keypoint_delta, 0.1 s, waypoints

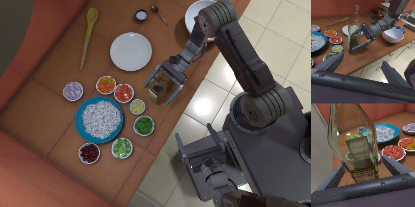R 5 1052 297, -59 50 -63, -73 0 69, 110. L 139 921 117, -25 54 80, 96 0 29, 110. Camera 1144, 0 97 24, 100 0 0

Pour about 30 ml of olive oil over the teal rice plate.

R501499500471501528530501473 L500499500504501500496502497
